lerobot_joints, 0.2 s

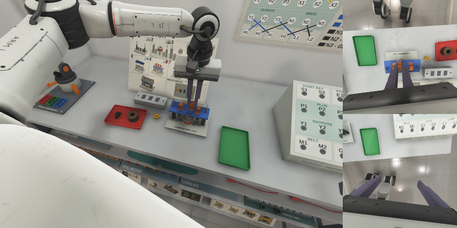R joints 121 64 -100 124 -69 97 -121, 350 -267 254, 0 0 -100, 0 -100 0, 128. L joints 99 33 -100 87 -82 85 -108, 513 161 150, 0 -1 -100, -32 95 -1, 13. Torso joints 349. Base. Head 29 49. Camera 138 38 534, 57 32 -76, 49 -87 0
{"right_j1.pos": 120.6, "right_j2.pos": 64.5, "right_j3.pos": -100.1, "right_j4.pos": 123.6, "right_j5.pos": -69.4, "right_j6.pos": 97.4, "right_j7.pos": -120.7, "right_grip.pos": 100, "left_j1.pos": 99.0, "left_j2.pos": 32.6, "left_j3.pos": -100.4, "left_j4.pos": 87.0, "left_j5.pos": -81.7, "left_j6.pos": 84.6, "left_j7.pos": -108.1, "left_grip.pos": 10, "t1.pos": 348.7, "forward.pos": 0.0, "left.pos": 0.0, "turn_left.pos": 0.0, "pan.pos": 29.4, "tilt.pos": 49.3}

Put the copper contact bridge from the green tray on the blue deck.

{"right_j1.pos": 120.6, "right_j2.pos": 64.5, "right_j3.pos": -100.1, "right_j4.pos": 123.6, "right_j5.pos": -69.4, "right_j6.pos": 97.4, "right_j7.pos": -120.7, "right_grip.pos": 100, "left_j1.pos": 97.6, "left_j2.pos": 32.3, "left_j3.pos": -100.8, "left_j4.pos": 83.6, "left_j5.pos": -83.0, "left_j6.pos": 84.1, "left_j7.pos": -115.7, "left_grip.pos": 0, "t1.pos": 348.7, "forward.pos": -0.2, "left.pos": 0.0, "turn_left.pos": 0.0, "pan.pos": 29.3, "tilt.pos": 49.2}
